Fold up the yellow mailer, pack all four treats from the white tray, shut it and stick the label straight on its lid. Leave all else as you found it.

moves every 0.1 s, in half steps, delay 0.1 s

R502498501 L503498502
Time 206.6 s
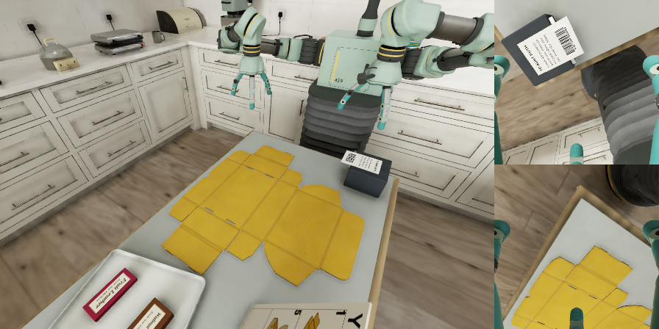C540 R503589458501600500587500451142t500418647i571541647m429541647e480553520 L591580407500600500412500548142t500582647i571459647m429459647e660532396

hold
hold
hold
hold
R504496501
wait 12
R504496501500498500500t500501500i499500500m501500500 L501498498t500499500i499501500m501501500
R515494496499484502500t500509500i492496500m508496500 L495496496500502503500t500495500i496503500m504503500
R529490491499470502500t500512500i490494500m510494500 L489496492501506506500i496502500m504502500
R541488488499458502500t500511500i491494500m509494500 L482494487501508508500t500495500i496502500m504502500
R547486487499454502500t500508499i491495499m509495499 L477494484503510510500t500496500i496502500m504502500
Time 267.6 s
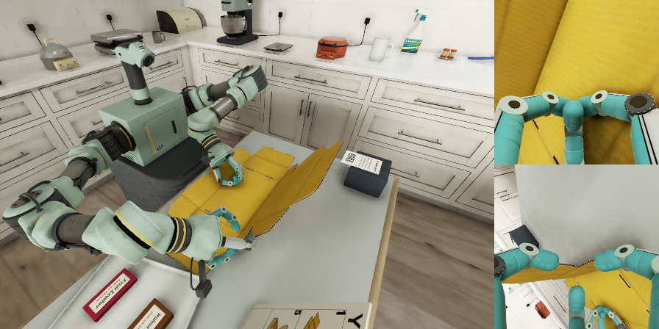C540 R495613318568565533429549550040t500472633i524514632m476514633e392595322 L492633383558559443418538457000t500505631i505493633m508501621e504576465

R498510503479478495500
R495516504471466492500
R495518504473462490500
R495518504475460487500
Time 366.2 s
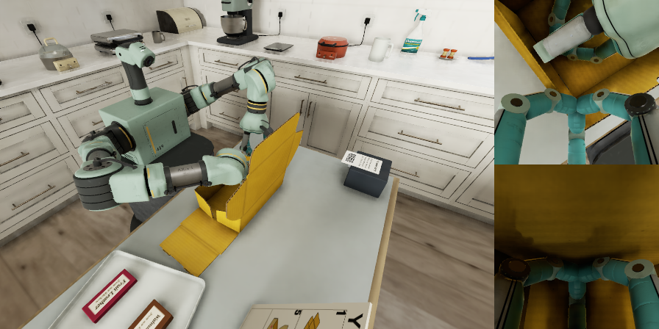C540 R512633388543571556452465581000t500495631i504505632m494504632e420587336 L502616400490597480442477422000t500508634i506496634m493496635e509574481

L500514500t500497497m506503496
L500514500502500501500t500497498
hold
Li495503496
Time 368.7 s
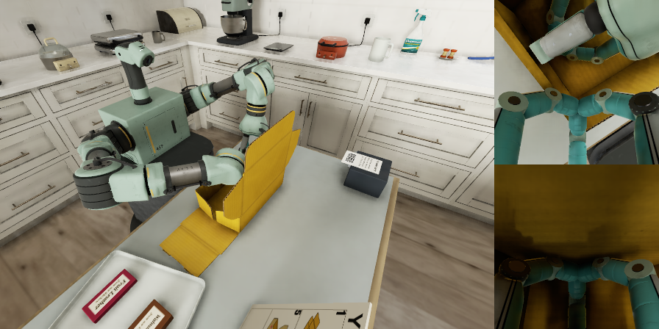C540 R512633388543571556452466581000t500495632i504505632m494504632e420587336 L501618400490597480442478421000t500509630i507498630m494498630e509575480

L503512500t500500502
L503500502i499501500
L503490502t500500501
L502482504
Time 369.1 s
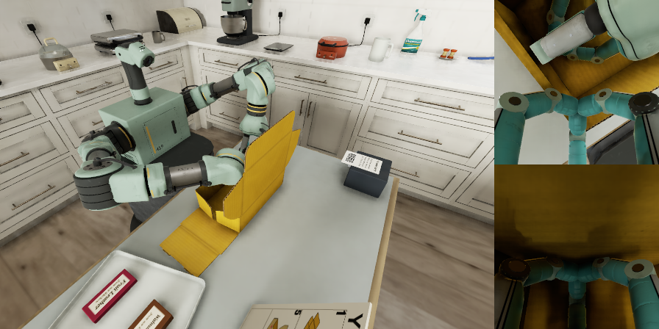C540 R512633388543571556452465581000t500495631i504505632m494504632e420587337 L502618400489598481442478421000t500509631i507498631m494498631e509574480

L500482503
L499486504i498502499
Lt500502502i502500501m499498501
Lt500500501i501501501m500499501
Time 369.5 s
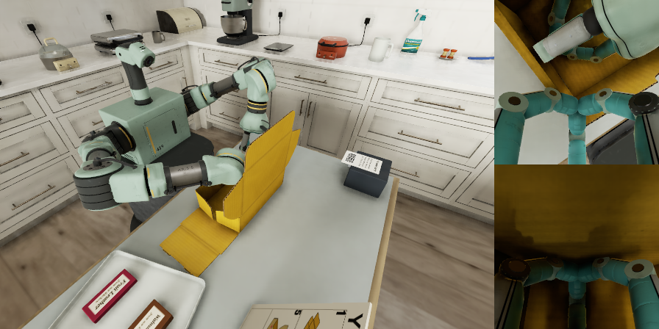C540 R512633388543571556452466581000t500495631i504505632m494504632e420587337 L502616400489597481442478421000t500509631i507498632m493497632e509573480

hold
Lt500498500i499501500m501500500
R501514506 L507494510496498502500t500498500m501501500
R504506505500496500500 L520488527491496506500t500497500m502501500
R510502510 L531482542487488511500t500510500i510494499m491495500
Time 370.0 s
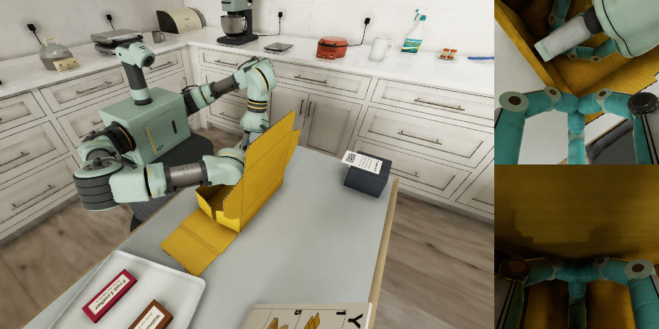C540 R512633388542571556452465581000t500495631i504505632m494504632e420587336 L502615401489597479443477421001t500509633i508498633m493496633e509573481

R518502520 L536482549489478515500t500519499i517490499m483491499
R521502530 L536484546492468519500t500519501i517490500m482490500
R520504534 L534488542493462520500i511493500m488493500
R520504534 L532488541493460520500t500504500i504496500
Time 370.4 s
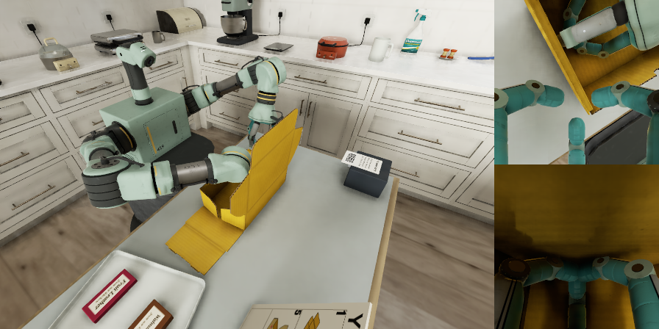C540 R515633391541572556451465580000t500495632i505505632m494504632e423587338 L508612408484595472456467416036t500527633i523489633m478488632e512576491

R521504535 L531488539493460520500
R517504527 L532488538493460520500t500500499
R512504518 L532488538492460521500
R498496499 L533488536492460521500t500499500m501500500
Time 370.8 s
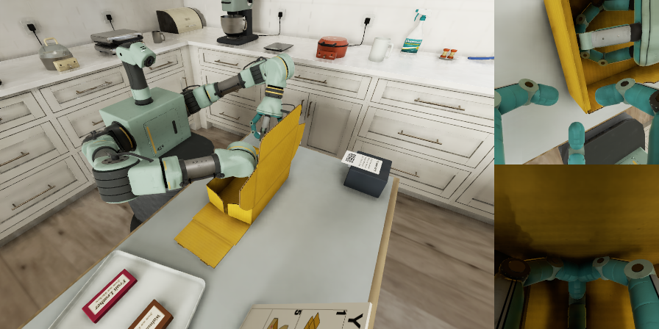C540 R519633396541571556451465580000t500495632i504505632m494504632e427587341 L514611414481591464481460410042t500529633i525486633m475485632e514579500

R484482481 L533488533492460521500i499500500
R470470463494500501500 L533488529495460521500m501501500
R458462452486500502500 L534488522495462521500
R452466450474502508500 L534488515495462524500
